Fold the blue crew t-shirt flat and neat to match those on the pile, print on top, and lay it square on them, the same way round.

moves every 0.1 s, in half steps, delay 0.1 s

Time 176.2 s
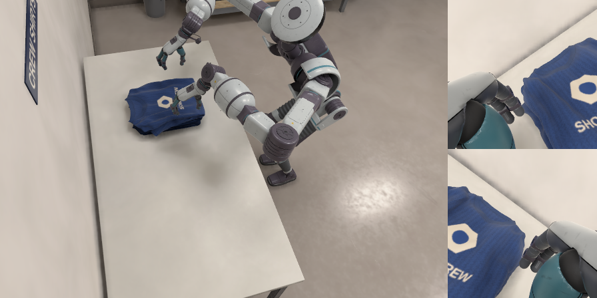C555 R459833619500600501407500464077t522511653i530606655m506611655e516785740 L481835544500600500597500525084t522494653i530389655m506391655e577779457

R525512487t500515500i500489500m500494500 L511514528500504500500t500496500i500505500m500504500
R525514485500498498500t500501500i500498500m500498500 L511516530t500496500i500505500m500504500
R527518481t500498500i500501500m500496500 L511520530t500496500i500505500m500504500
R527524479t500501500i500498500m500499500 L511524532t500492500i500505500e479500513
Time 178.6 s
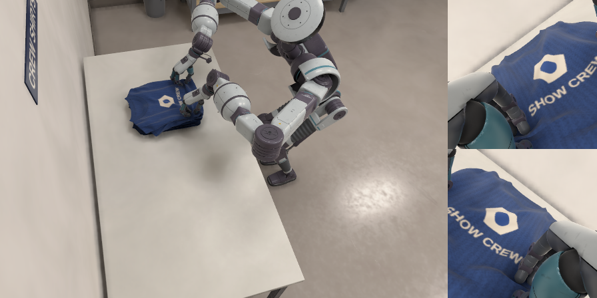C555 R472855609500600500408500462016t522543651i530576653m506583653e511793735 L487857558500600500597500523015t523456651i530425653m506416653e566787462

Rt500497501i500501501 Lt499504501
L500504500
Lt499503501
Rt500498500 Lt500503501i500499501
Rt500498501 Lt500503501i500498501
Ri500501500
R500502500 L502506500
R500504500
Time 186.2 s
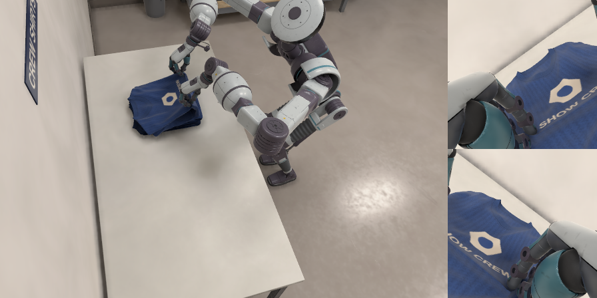C555 R469836608500600500408500462000t518557650i538560653m506572655e511784734 L484838557500600500597500523000t523446651i538434654m506431653e568777463

R496484500i493483491 L496482498
R492472498t511527487i499480490 L492472496
R490464496 L490464496
R488458495 L488460497
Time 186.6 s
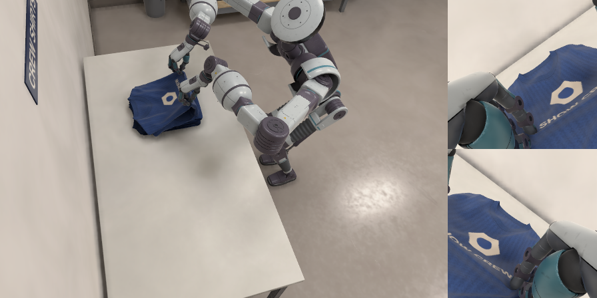C555 R468833608500600500407500462000t515558650i533563653m505573656e511783734 L483834557499600500597501523000t523446651i538434654m506431653e568776463

R486454495 L488454495e504476504
R486448495 L488448495e504472506
R488442495 L488442495e502474508
R488438495e500470490 L488438495e502474508
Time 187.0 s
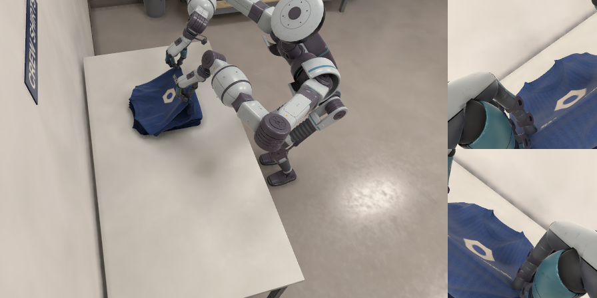C555 R465823607500600500408500462000t514558650i529564654m504573656e510780732 L480825556500600500597500523000t523446651i538434654m506431653e568772464

R490436496e501468488 L490436494e504472506
R492432496e501470488 L492432496e504468508
R494432496e499472486 L496432496
R496428494e499470484 L496430496
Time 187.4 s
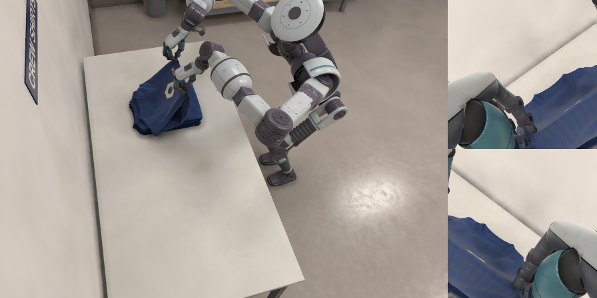C555 R463810606500600500407500462000t514558650i529564654m504573656e510774729 L478812555500600500597500523000t523446651i538434654m506431653e569766465

R498428494e501468488 L498428496
R498430496 L500428494
R498430496 L500430494
R502434494e489492478 L502434494e490500506
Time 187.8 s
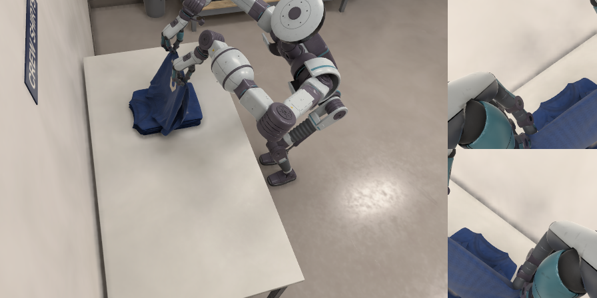C555 R462795605500600500407500462000t514558650i529564654m504573656e510767726 L477797554500600500597500523000t523446651i538434654m506431653e570760467

R504438494e487496479 L504438496e490502506
R506444494 L506444494
R512444495 L510446496
R514448497 L516448497
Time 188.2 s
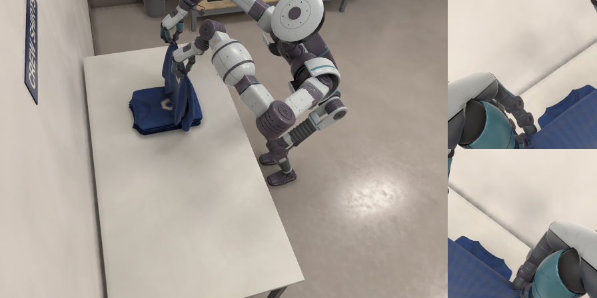C555 R463782604500600500407500462000t514558650i529564654m504573656e508765722 L478784553500600500597500523000t523446651i538434654m506431653e570759468

R516454497 L516454497
R512462495 L512460495
R510470496 L510470496
R506480498 L506480498
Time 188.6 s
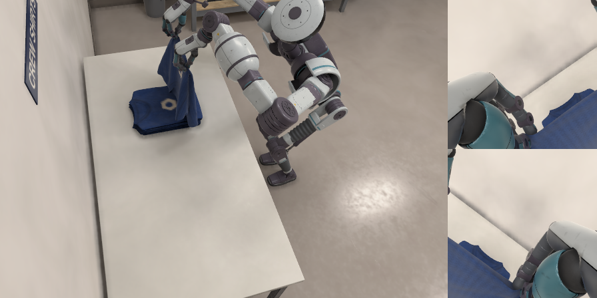C555 R466772603500600500407500462000t514558650i529564654m504573656e509761720 L481774552499600500597501523000t523446651i538434654m506431653e571755469

R504490500
L502496500
hold
hold
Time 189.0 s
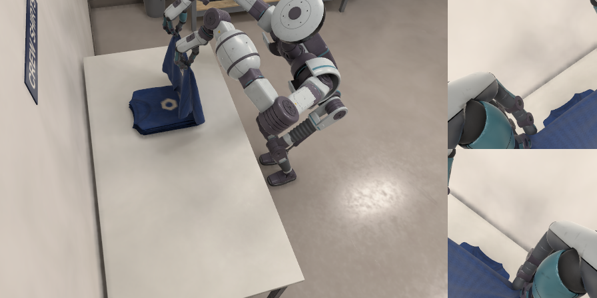C555 R467770603500600500407500462000t514558650i529564654m504573656e509759719 L482771552500600500597500523000t523446651i538434654m506431653e572754469

hold
L500500500
hold
hold
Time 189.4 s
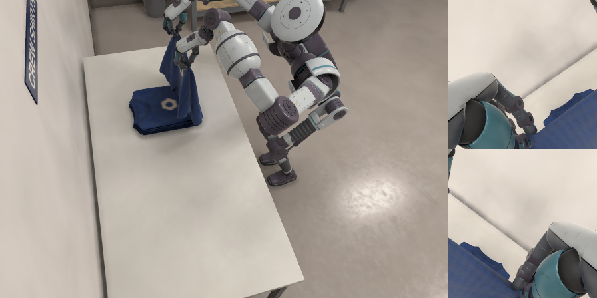C555 R467770603500600500407500462000t514558650i529564654m504573656e509759719 L482771552500600500597500523000t523446651i538434654m506431653e572754469

hold
R500498500
hold
hold
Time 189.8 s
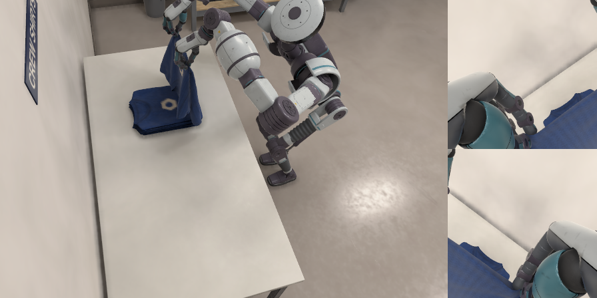C555 R467770603500600500407500462000t514558650i529564654m504573656e509759719 L482771552500600500597500523000t523446651i538434654m506431653e572754469

hold
hold
hold
hold
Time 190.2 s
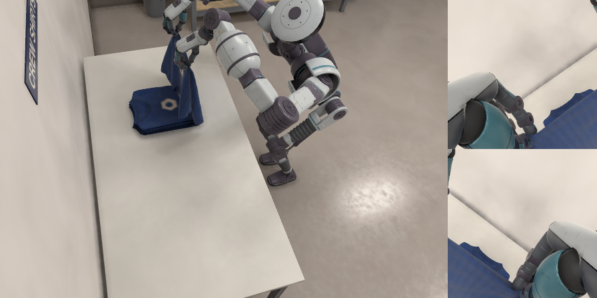C555 R467770603500600500407500462000t514558650i529564654m504573656e509759719 L482771552500600500597500523000t523446651i538434654m506431653e572754469

hold
hold
hold
hold
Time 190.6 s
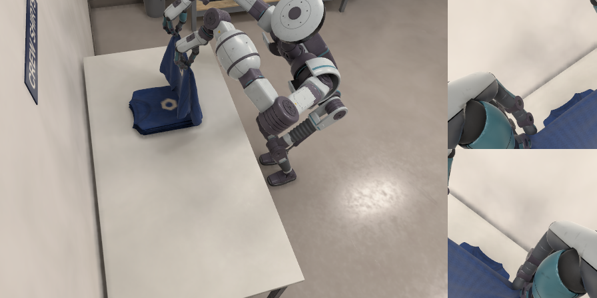C555 R467770603500600500407500462000t514558650i529564654m504573656e509759719 L482771552500600500597500523000t523446651i538434654m506431653e572754469

hold
hold
hold
hold
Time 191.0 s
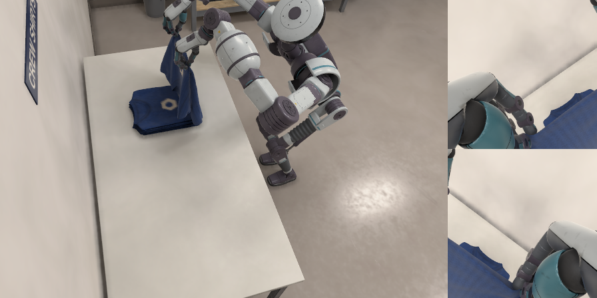C555 R467770603500600500407500462000t514558650i529564654m504573656e509759719 L482771552500600500597500523000t523446651i538434654m506431653e572754469

hold
hold
hold
hold
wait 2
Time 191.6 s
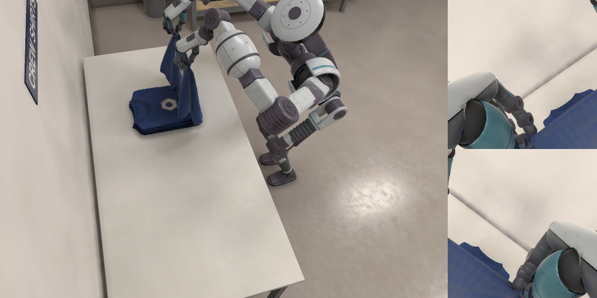C555 R467770603500600500407500462000t514558650i529564654m504573656e509759719 L482771552500600500597500523000t523446651i538434654m506431653e572754469

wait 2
B499502500
B498504500
B496507500
B494511500
B492514500
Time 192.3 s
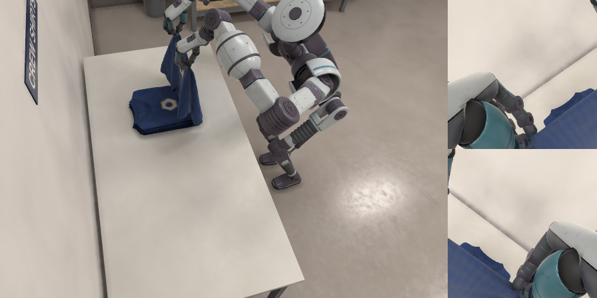C555 R468770602500600500407500462000t514558650i529564654m504573656e510759718 L483771551500600500597500523000t523446651i538434654m506431653e573754468

B490517500
B489519500
B487522500
B486525501
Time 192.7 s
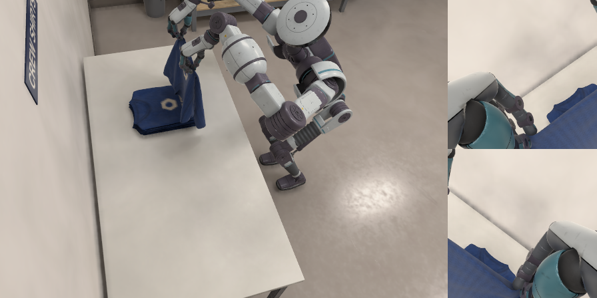C555 R473770596500600500407500462000t514558650i529564654m504573656e515759712 L488771545500600500597500523000t523446651i538434654m506431653e578754463

B484527501
B483529500
B482532500
B481534500
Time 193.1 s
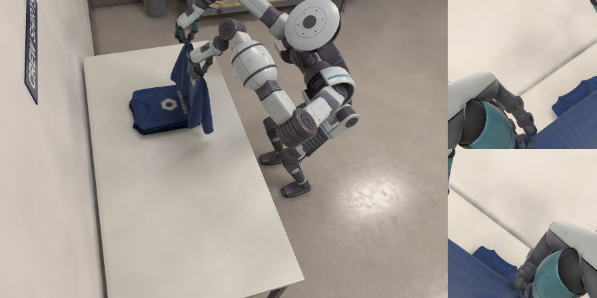C555 R483770587500600500408500462000t514558650i529564654m504573656e525759703 L498771536500600500597500524000t523446651i538434654m506431653e588754454

B480535500
B479537500
B478538501
B478539501
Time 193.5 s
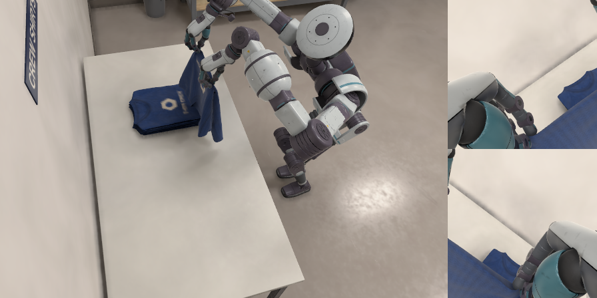C555 R495770575500600500408500462000t514558650i529564654m504573656e537759691 L510771524500600500597500524000t523446651i538434654m506431653e600754442

B477540501
B477541500
B477541500
B477541500
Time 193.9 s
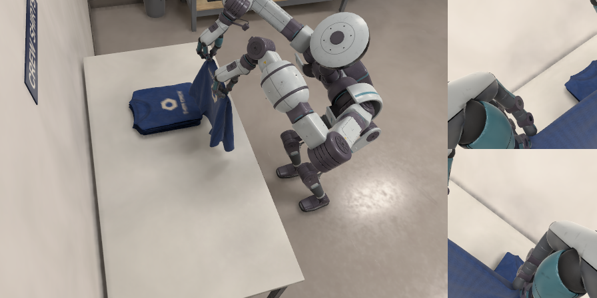C555 R509770562500600500408500462000t514558650i529564654m504573656e550759678 L524771511500600500597500524000t523446651i538434654m506431653e614754428

B476541500
B476541500
B477540501
B478539501
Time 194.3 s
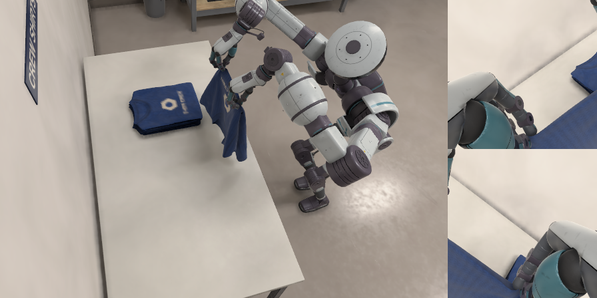C555 R523770548500600500408500462000t514558650i529564654m504573656e565759664 L538771497500600500597500524000t523446651i538434654m506431653e629754415

B479538500
B479537500
B480536500
B480534501
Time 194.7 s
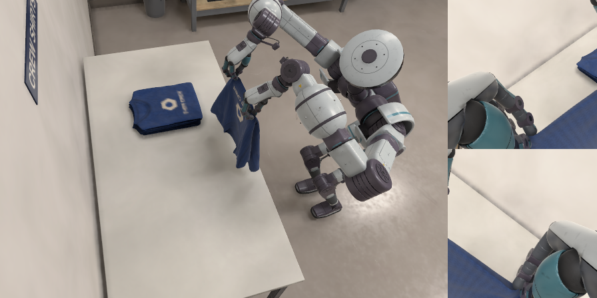C555 R536770535500600500408500462000t514558650i529564654m504573656e578759651 L552771484500600500597500524000t523446651i538434654m506431653e642754402

B482532500
B483529500
B484527500
B486525501
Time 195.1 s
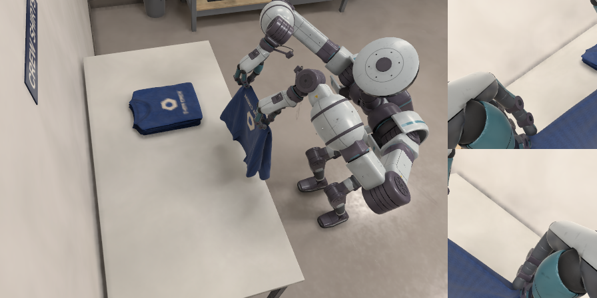C555 R548769524500600500408500462000t514558650i529564654m504573656e589759640 L563771473499600500597500524000t523446651i538434654m506431653e653754391

B487523500
B489520500
B490517500
B492514501
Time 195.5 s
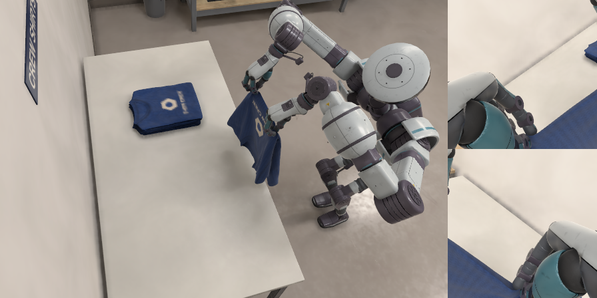C555 R556769516500600500408500462000t514558650i529564654m504573656e597759632 L571771465500600500597500524000t523446651i538434654m506431653e662754383

B494510500
B496507500
B498505500
hold
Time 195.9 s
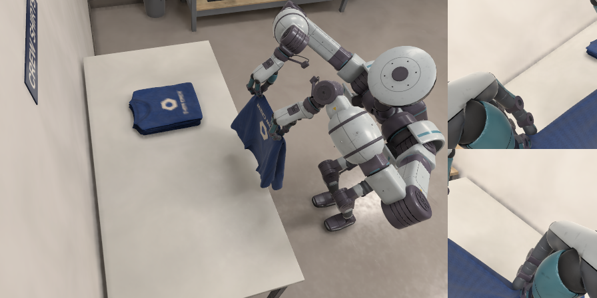C555 R560769512500600500408500461000t514558650i529564654m504573656e601759628 L575771461499600500597500524000t523446651i538434654m506431653e666754379

hold
hold
hold
hold
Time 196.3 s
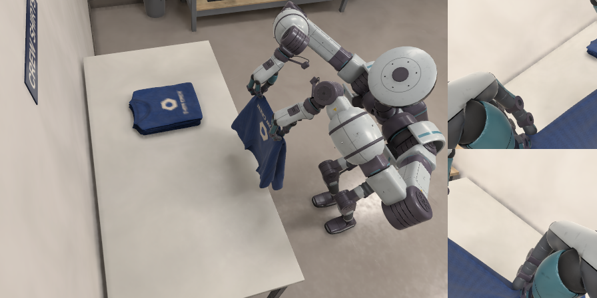C555 R560770511500600500408500461000t514558650i529564654m504573656e601759628 L575771461500600500597500524000t523446651i538434654m506431653e666754379

hold
hold
hold
hold
